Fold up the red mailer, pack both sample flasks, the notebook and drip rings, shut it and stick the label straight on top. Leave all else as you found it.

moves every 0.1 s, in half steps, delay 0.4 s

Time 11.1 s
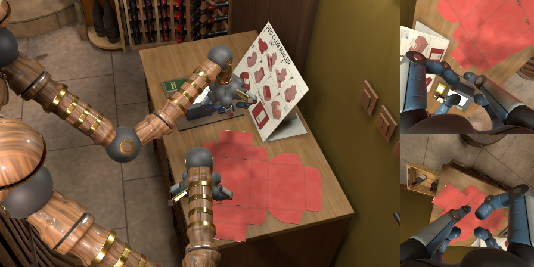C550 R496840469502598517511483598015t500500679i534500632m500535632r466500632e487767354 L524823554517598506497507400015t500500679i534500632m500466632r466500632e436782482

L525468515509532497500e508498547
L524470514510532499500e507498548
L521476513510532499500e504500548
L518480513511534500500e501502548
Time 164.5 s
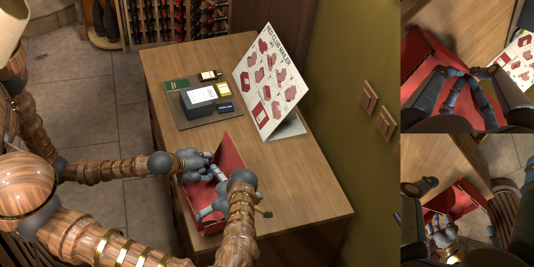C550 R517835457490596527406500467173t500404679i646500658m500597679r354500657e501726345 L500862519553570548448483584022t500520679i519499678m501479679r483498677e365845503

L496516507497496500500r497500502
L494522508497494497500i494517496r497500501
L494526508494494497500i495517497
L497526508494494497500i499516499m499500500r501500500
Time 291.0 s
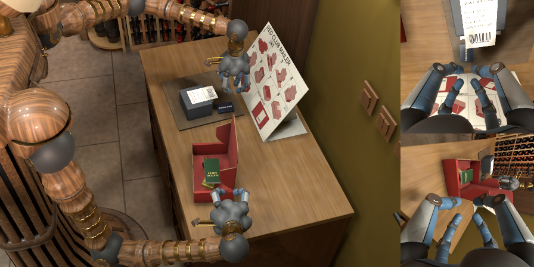C550 R519840470500550587571439536045t500467679i533500678m500532679r467500679e422842426 L528846609499600499416500555032t500526679i526500679m500474679r474500679e430768644

R500500497 L500498494
hold
hold
hold
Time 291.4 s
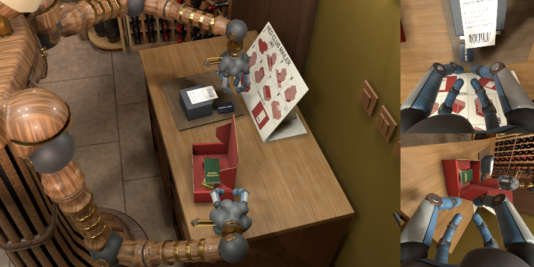C550 R518840469500550587571439536045t500467679i533500678m500532679r467500679e422842426 L528846609500600500416500555032t500526679i526500679m500474679r474500679e429768644

L499532499
L500566497
L500578494500502500500
L499574496e506530480
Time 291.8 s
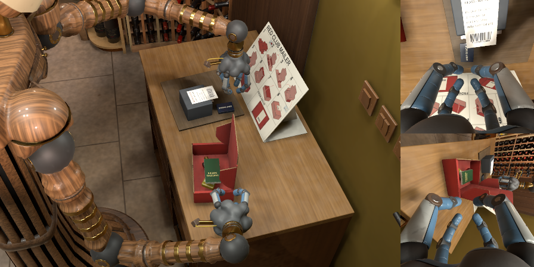C550 R519840469500550587571439536045t500467679i533500678m500532679r467500679e423842425 L528846608500600500416500555032t500526679i526500679m500474679r474500679e430768644

L497558497
L499540499
L499532499
L499526499
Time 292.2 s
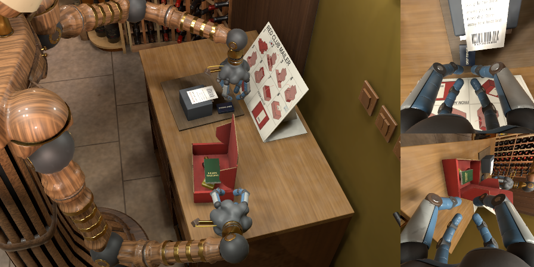C550 R519840469500550587571439536045t500467679i533500678m500532679r467500679e423842425 L528858608500600500417500555032t500526679i526500679m500474679r474500679e430774641

L507512496
L516504493
L520504492
L522504491t500500501
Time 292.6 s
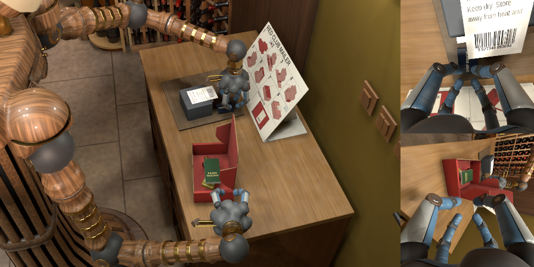C550 R519840469500550587571439536045t500467679i533500678m500532679r467500679e422841425 L528869608500600500417500556032t500526679i526500679m500474679r474500679e430779639

L520504492
L517500492
L509488495500502497500
L499474499500504497500t500503500i503500500m500498500r497500500e503484509
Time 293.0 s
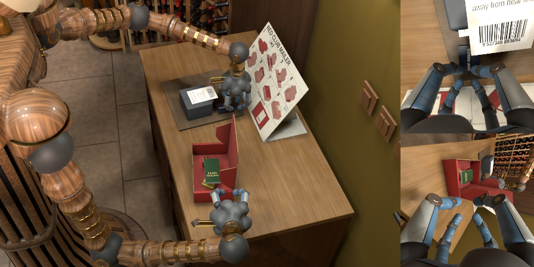C550 R519840469500550587570439536045t500467679i533500678m500532679r467500679e423841425 L531870607499600500417499555032t500526678i525500678m500474679r474500679e433779636

L487472498499514499500t500509500i508500500m500492500r492500500
L479482498499524499500t500513500i514500500m500487500r486500500
L476490495500528500500t500516500i517500500m500483500r483500500
L477492496500530500500t500517499i519500500m500481500r481500500
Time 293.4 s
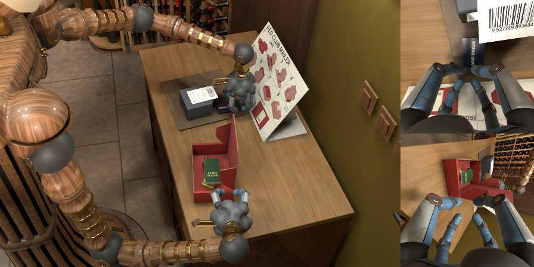C550 R519840469500550587571439536045t500467679i533500678m500532679r467500679e423842425 L535869606499600500417499556032t500526679i526500679m500474679r474500679e437778634

L479494495500530500500t500517499i518500500m500482500r482500500
L479496495500526500500t500511500
L486498497499516501500m500493500
hold
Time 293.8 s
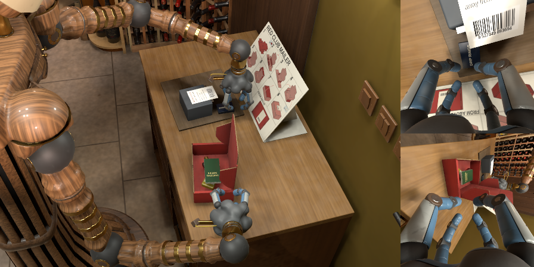C550 R519840469500550587570439536045t500467679i533500678m500532679r467500679e423842425 L531865605500600500427500568057t500539679i538500678m500463679r462500679e434776638

hold
L494506500500494500500t500503500i503500500m500497500r497500500
L490516501500490500500t500506500i506500500m500494500r494500500
L491522503500492500500e503508494
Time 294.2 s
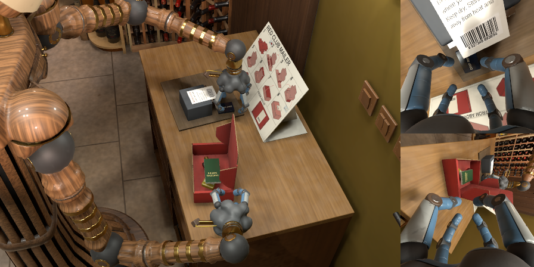C550 R519840469500550587571439536045t500467679i533500678m500532679r467500679e423842425 L528865605500600500441500581090t500555679i555500679m500445679r445500679e431775640

L496524501
L500524500
L499524499
L499514499
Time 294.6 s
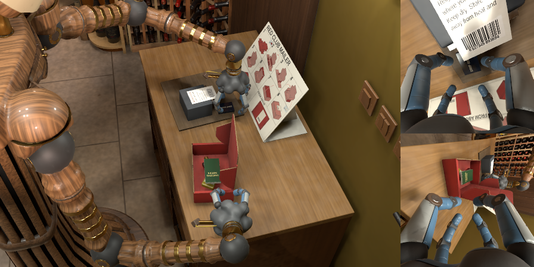C550 R519840469500550587571439536045t500467679i533500678m500532679r467500679e423842425 L527867605500600500438500578096t500558679i558500679m500442679r442500679e430777640

L497502500501500499500
hold
hold
L499500499
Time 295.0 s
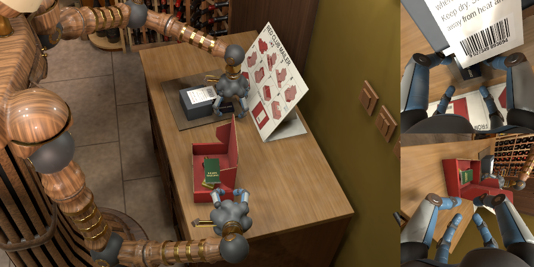C550 R519840469500550587571439536045t500467679i533500678m500532679r467500679e423842425 L527873605500600500437500578103t500561679i561500678m500439679r439500679e430779639

Li500501501
Lt500495500i496501501m500505500r505500500
hold
Lt500495500i495500500m500505500r505500500
Lt500495500i494500500m500505500r505500500
Lt500495500m500505500r505500500
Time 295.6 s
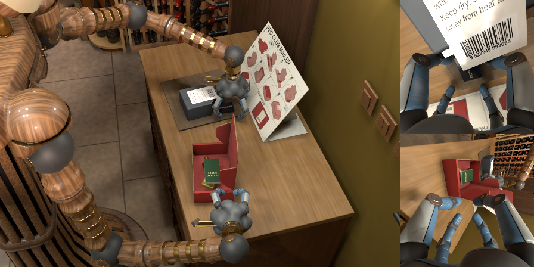C550 R519840469500550587571439536045t500467679i533500678m500532679r467500679e423842425 L527873605500600500437500578103t500561679i561500678m500439679r439500679e430779639

Lt500495500m500505500r501500500
Lt500495500i494500500m500505500
Lt500495500m500505500
Lt500495500i494500500m500505500
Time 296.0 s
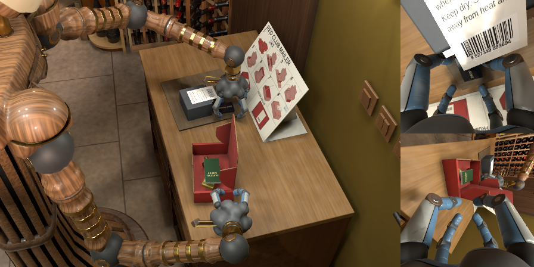C550 R519840469500550587571439536045t500467679i533500678m500532679r467500679e423842425 L527873605500600500437500578091t500555679i560500679m500444679r444500679e430779639

Lt500495500i494500499m500505500
Lt500495500i493500499m500505500
Lt500499500m500505500
Li499500500m500505500
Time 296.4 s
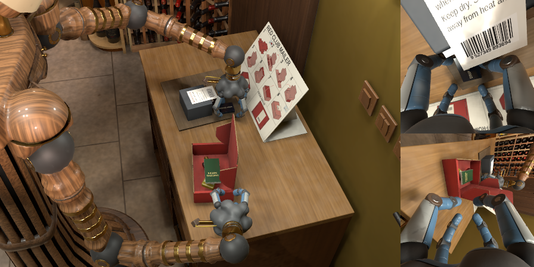C550 R519840469500550587571439536045t500467679i533500678m500532679r467500679e423842425 L527873605500600500437500578079t500549679i558500680m500450679r444500679e430779639

Lm500505500
Lm500505500
Lm500505500
Lm500505500
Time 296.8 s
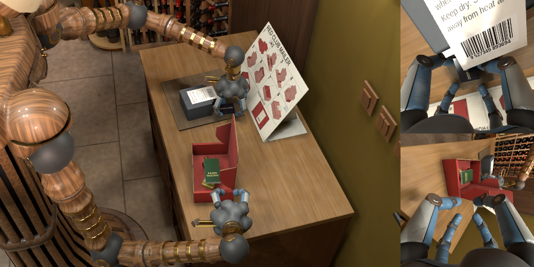C550 R519840469500550587571439536045t500467679i533500678m500532679r467500679e423842425 L527873605500600500437500578069t500545679i556499679m500456679r444500679e430779638

Lm500505500
Lm500505500
Lm500505500
Lm500505500
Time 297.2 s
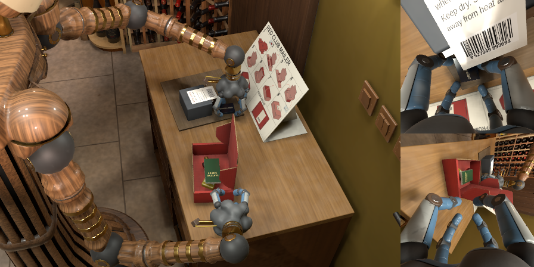C550 R519840469500550587571439536045t500467679i533500678m500532679r467500679e423842425 L527873605500600500437500578064t500545679i556500679m500462679r445500679e430779639

Lt500497499i496500499m500503498r503500499
Lt500494498i491500498m500507497r508500498
Lt500490497i487500497m500511495r512500497
Li488501497r511500498
Lt500491497i490503497
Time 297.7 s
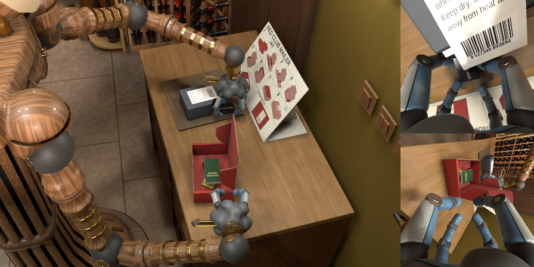C550 R519840469500550587571439536045t500467679i533500678m500532679r467500679e423842425 L527873605500600500437500578059t500546679i556500679m500467679r445500679e430779639

Li492506498
hold
hold
L504484499t500491497i492507498m499506498
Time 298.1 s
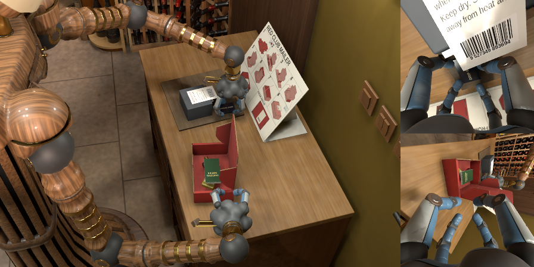C550 R519840469500550587571439536045t500467679i533500678m500532679r467500679e423842425 L527873605500600500437500578052t500544679i551497678m500472677r455500676e430779639

L510470499
L511456498i492508498
L509446497
L504436499e512466508
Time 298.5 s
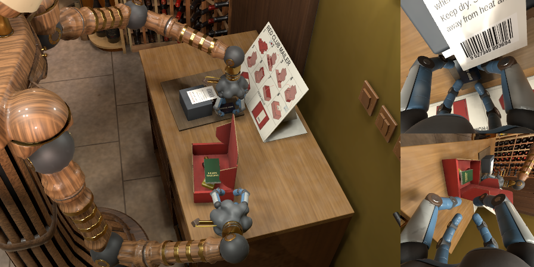C550 R519840469500550587571439536045t500467679i533500678m500532679r467500679e423842425 L527873605500600500437500578052t500544679i551497678m500472677r458500676e430779639

L500428500i492509498m498505498e511460512
L497420500e508462512
L496424498e507466510
L497452500
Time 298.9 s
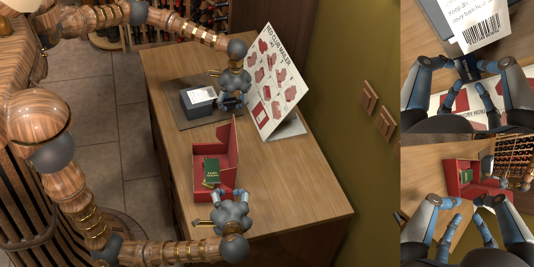C550 R519840469500550587571439536045t500467679i533500678m500532679r467500679e423842425 L529863605500600500437500578052t500544679i551498678m500472677r458500676e432775639

hold
L499498499
hold
L493498496500502500500
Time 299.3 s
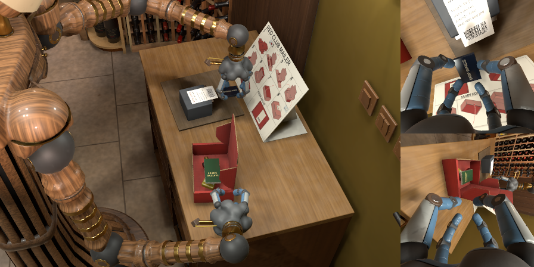C550 R519840469500550587571439536045t500467679i533500678m500532679r467500679e423842425 L529847605501600500437500578052t500544679i551498678m500472677r458500676e432767643

L469496485500516500500
L443496474500528500500
L429496468500534500500t500490497i493508498m497504498
L428498464500536500500e467500520
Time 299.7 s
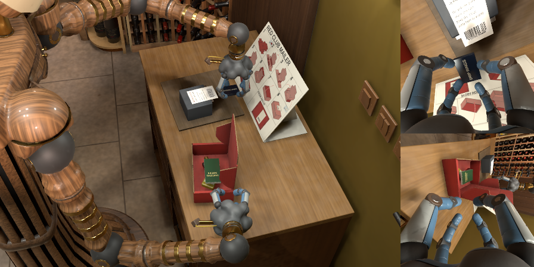C550 R519840469500550587571439536045t500467679i533500678m500532679r467500679e423842425 L529846605500600500437500578052t500544679i551498678m500472677r458500676e432766643

L432500459500534503500e475498515
L435500454500534503500e483498511
L437500447499536501500e486500508
L435498443499536501500e493498504
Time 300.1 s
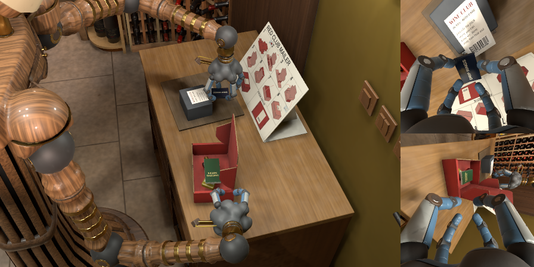C550 R519840469500550587570439536045t500467679i533500678m500532679r467500679e423842425 L517846599501600500455500589052t500544679i551498678m500472677r458500676e426767647

L437498438500534503500
L439500434500534503500
L446502430499534501500
L452502428499534501500t500489496i494508499m497503499
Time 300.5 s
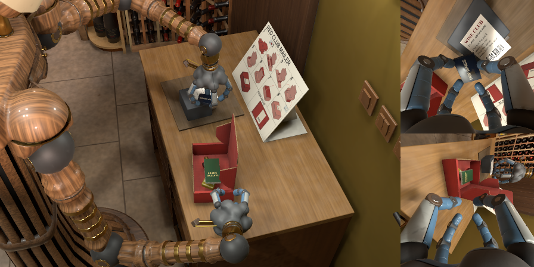C550 R519840469500550587571439536045t500467679i533500678m500532679r467500679e423842425 L503846588501600500481500598052t500545679i551498678m500473677r458500676e420766651

L463502422500536500500
L473502416500536500500
L486502409500534503500e565502458
L498502407500532503500e575498449
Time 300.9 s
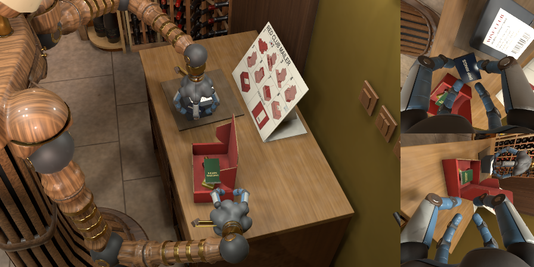C550 R519840469500550587571439536045t500467679i533500678m500532679r467500679e423842425 L490846574501600500507500600052t500545679i551498678m500473677r458500676e420767651

L503502404499532501500e576498443
L505502403499532499500e573504435
L505502403499534499500
L508502405499532499500
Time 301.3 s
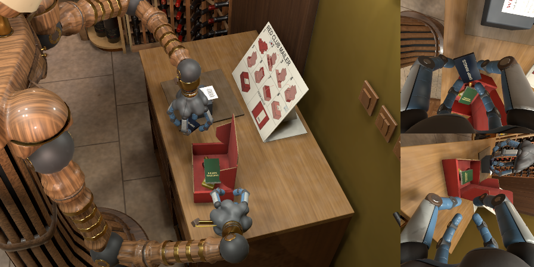C550 R519840469500550587571439536045t500467679i533500678m500532679r467500679e423842425 L486847555500600500534500594053t500544679i551498678m500472678r458500676e430767644

L520506413499528499500
L534510425499522501500
L549514447499512501500
L559518467499504499500
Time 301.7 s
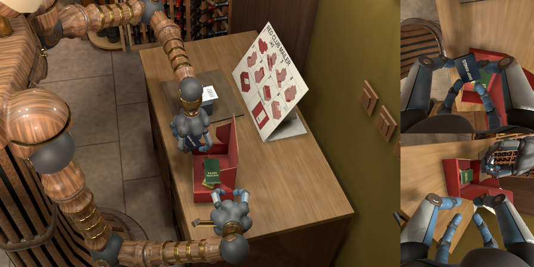C550 R519840469500550587571439536045t500467679i533500678m500532679r467500679e423842425 L487848533500600500557500582053t500544679i551498678m500472678r458500676e446768630

L559524481e521504464
L549532488e515506469
L528538495
L511540500
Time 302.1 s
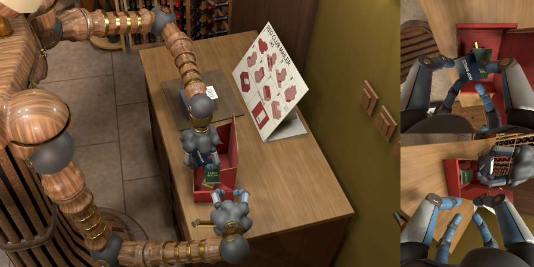C550 R519840469500550587571439536045t500467679i533500678m500532679r467500679e423842425 L496851518499600501568500574053t500544679i551498678m500472678r458500676e458769615

L501534504
L497526503
L497514503
hold
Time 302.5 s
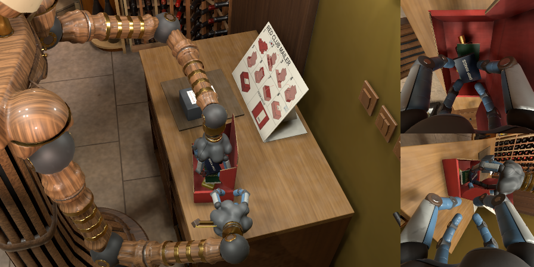C550 R519840469500550587571439536045t500467679i533500678m500532679r467500679e422841425 L506859515499600500568501574053t500544679i551498678m500472678r458500676e462770608

hold
hold
hold
R497498503 L498498504
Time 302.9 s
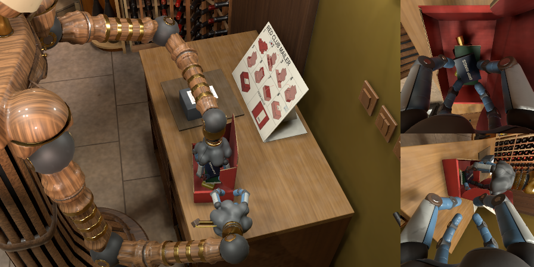C550 R519840469500550587571439536045t500467679i533500678m500532679r467500679e422841425 L506864515499600500568500574052t500544679i551498678m500472678r458500676e461774607

R496496504
hold
L497498503
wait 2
R497490500495488491500 Lt500495498i497504499m499502499
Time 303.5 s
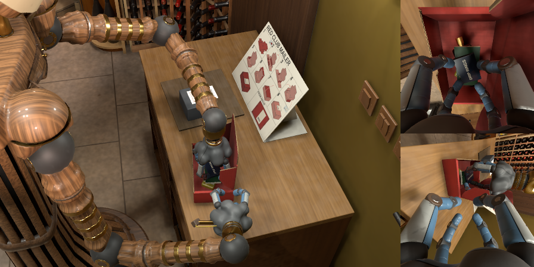C550 R519840469500550587571439535045t500467679i533500678m500532679r467500679e422841426 L506864516500600500568500574052t500544679i551498678m500472678r458500676e461774608

R494480500488478484500 L497496500t500501500i499500500m500501500
R494476500485474481500 L496476501i501500500m500499500r499500500
R494476500485474481500e541486465 L491456503t500501500i502500500m500498500r498500500
R496474501486474483500e540480449 L476448506499496499500t500501500i503501500m500497500r497500500
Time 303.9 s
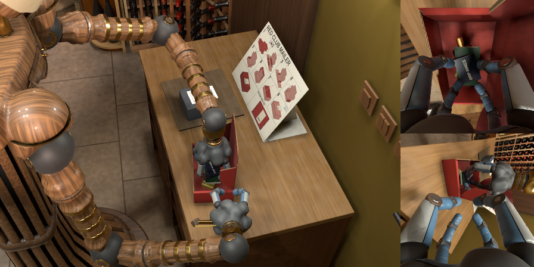C550 R518840469500550587571439536045t500467679i533500678m500532679r467500679e422841426 L506863516500600500568500574052t500544679i551498678m500472678r458500676e461774608

R494474500486474483500e539476442 L456450508497492503500t500502500i503501500m500496500r496500500
R493476501485474481500e537474443 L433458516494488505500t500508500i508502500m500486501r489500502e476494542
R493476501486474483500e537472446 L419470524493484507500t500497500i497502500m500500501r497500503e460504554
R493476501486474483500e539468448 L428478537491478508500t500489500i490502500r505500502e447514560
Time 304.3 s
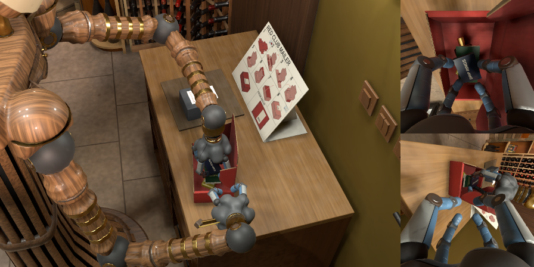C550 R518836469492559580554435554045t500467679i533500678m500532679r467500679e429839420 L505859516500600500568500574056t500546679i553497679m500471678r458500676e461772609

R494476500486474483500e539468450 L449484548488472511500m500505500r510500501e438520563
R494478500486474483500e538466453 L471490554487470512500t500488500i488500500m500505500r512500500e436522560
R493478501486472483500e538464456 L488494555487470512500t500489500i488500500r512500500e437520553
R493476501486474483500e540460452 L497496555485470511500t500495500i488500500r511500500
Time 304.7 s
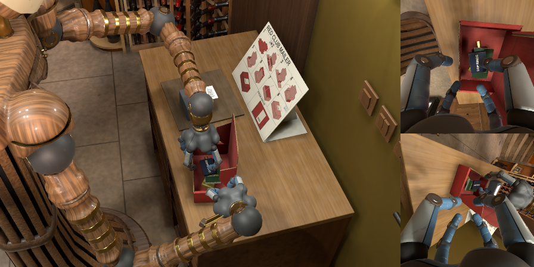C550 R516831468485569571532436570045t500467679i533500678m500532679r467500679e437834408 L492850519498600496560504580069t500551679i558499679m500462679r450500678e455770619

R493476501488474481500e540454446 L498498557487470509500t500496500i488500500r505500500
R492476500488474481500e540450446 L495496556488470511500i499500500
R493476498486474483500e540444449 L498496557488470511500t500493498i495500497m500507497r506500497
R494476500486474483500e541440451 L498496557487470509500t500499500i498500500m499500500r502500500
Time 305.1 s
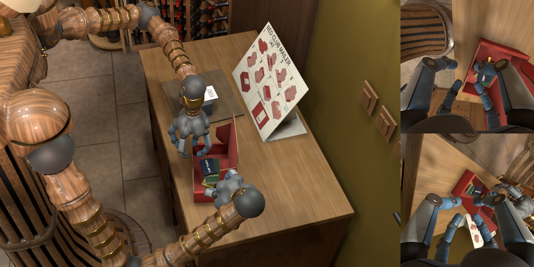C550 R515827468482579559508441581045t500467679i533500678m500532679r467500679e444827398 L485847530493599485541516590045t500534679i543500679m500469679r462500679e441775632

R493476501486474483500e541436451 L497496555487470509500t500498499i496500499m500503499r503500499
R490476501486474483500e541434453 L497496555487470509500t500503500i497500501m500496501r499500501
R492478500488476484500e537436460 L497496555487470509500
R494486500493486490500e522460477 L495496556487472509500t500502501
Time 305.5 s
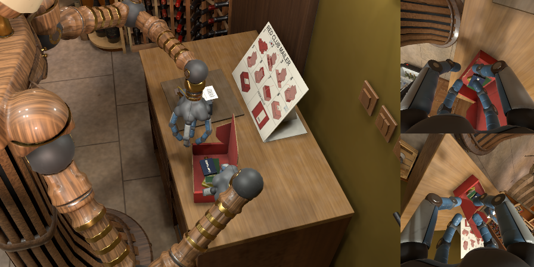C550 R514822467483587546483451585045t500467679i533500678m500532679r467500679e452816386 L485846542490596473517528595038t500529679i534500678m500472679r469500678e426779642

L497496552488474508500
L498498530494482505500
L497498508
L499500499500500500500
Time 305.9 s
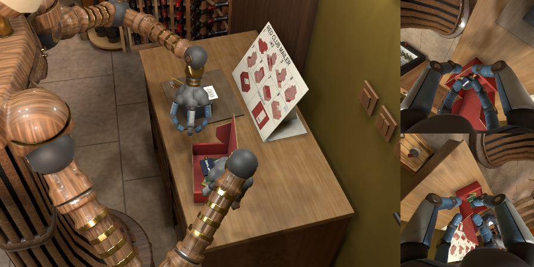C550 R513818467487593534461464585045t500467679i533500678m500532679r467500679e461802375 L484845554491592461492538592038t500529678i530500678m500471678r470500678e410783648

L499500499
hold
B499500500
B494504496
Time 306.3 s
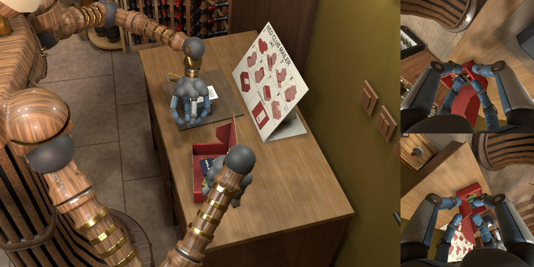C550 R513817467488594533459465584045t500467679i533500678m500532679r467500679e461800374 L484845561493589455478543588040t500530679i530500678m500470679r470500678e402785650

B483511488
B471519480
B462526474
B455531470
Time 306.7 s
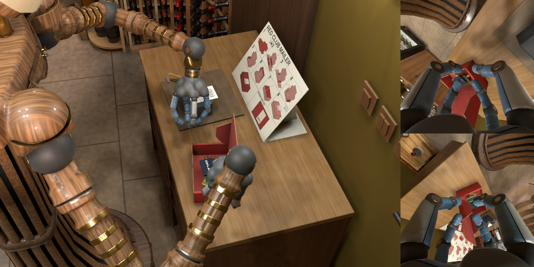C550 R513817467488594533459465584045t500467679i533500678m500532679r467500679e461800374 L484845561493589455479543588040t500530679i530500678m500470679r470500678e402785650

L497498503 B452533467
B452533466
B455530468
B461526473
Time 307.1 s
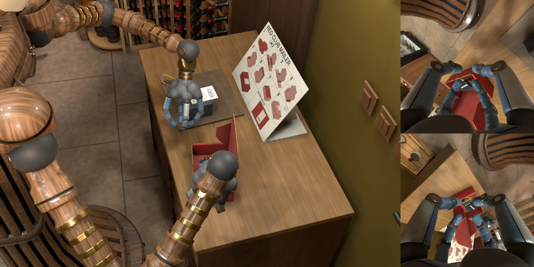C550 R499818463489594534463465586045t500467679i533500678m500532679r467500679e441800374 L475845558490589456484542589040t500530679i530500678m500470679r470500678e397785653

B469521479
B480514485
B491506493
hold
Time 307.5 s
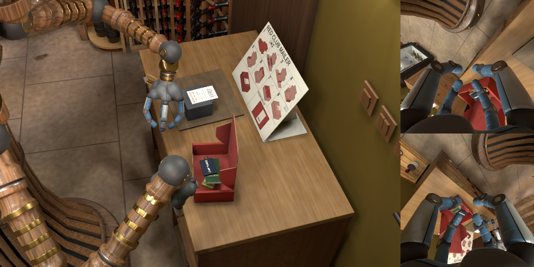C550 R470817460493594534472465590045t500467679i533500678m500532679r467500679e405800376 L457845557486589457493543590040t500530679i530500678m500470679r470500678e390785657

hold
hold
hold
hold
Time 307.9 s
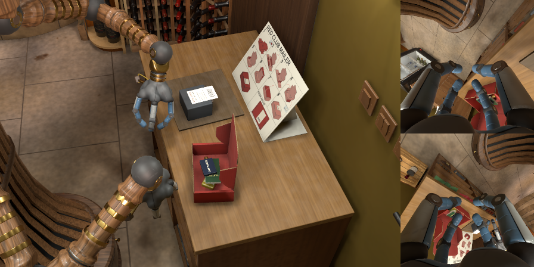C550 R458817459495594534477465591045t500467679i533500678m500532679r467500679e389800378 L449845557484589457497543590040t500530679i530500678m500470679r470500678e387785660

hold
hold
hold
hold
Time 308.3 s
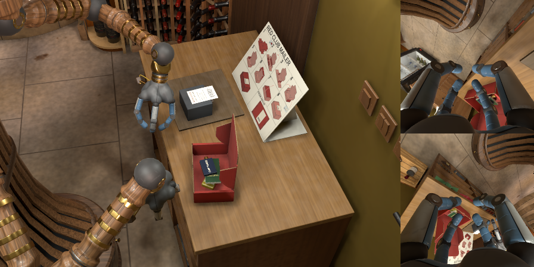C550 R459818458494594535477465591045t500467679i533500678m500532679r467500679e389800378 L450845556484589458497543590040t500530679i530500678m500470679r470500678e387785660

R529488531496492496500 L527502500496486504500
R559476563490484493500 L557508499491474511500
R574472576488482490500 L569512501488470514500
R574474576488484490500 L571512500487468512500
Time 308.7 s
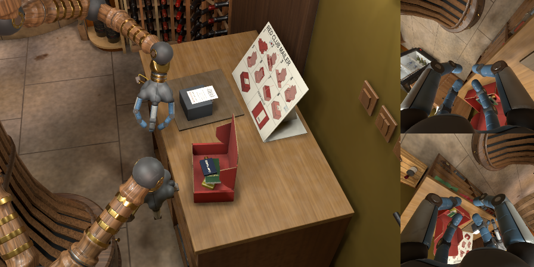C550 R458817459495594535477465591045t500467679i533500678m500532679r467500679e389800378 L449845556484589457497543590040t500530679i530500678m500470679r470500678e387785660

R568472573489484488500 L567508498488468511500e516514479
R567470572489482488500 L562506497490468510500
R567470572489482488500 L562506497490468510500
R568472573489484488500e580434565 L565510497488468511500
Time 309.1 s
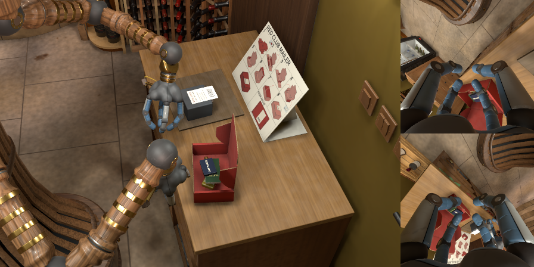C550 R470814469496596528466472590045t500467679i533500678m500532679r467500679e406792383 L460846556485585450480547586040t500530679i530500678m500470679r470500678e389789656

R570472572489484488500 L568510497488468511500
R571474570489482488500e565436573 L568510497488468511500
R572478572491482487500e561418569 L565512497491468511500
R572484572489482485500e555420574 L561518495490468510500
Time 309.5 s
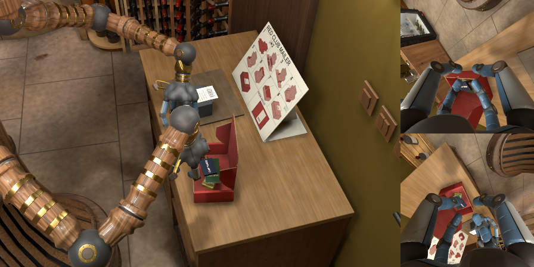C550 R486808485499598519453483586045t500467679i533500678m500532679r467500679e426779396 L475848555490579440456550574040t500530679i530500678m500470679r470500678e392792651

R573490569489482485500e547442585 L541536497493478507500
R573498569489482488500e538456593 L521548499497488503500
R574502571489482488500 L507534499
R568504565491484487500
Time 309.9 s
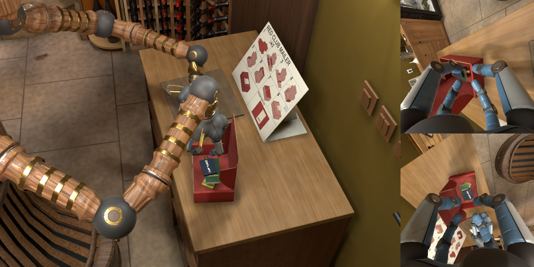C550 R502803501504599511441493580045t500467679i533500678m500532679r467500679e441762411 L491851554498573432435550557040t500530679i530500678m500470679r470500678e397795645

R540500540493490490500
R511498509
hold
hold
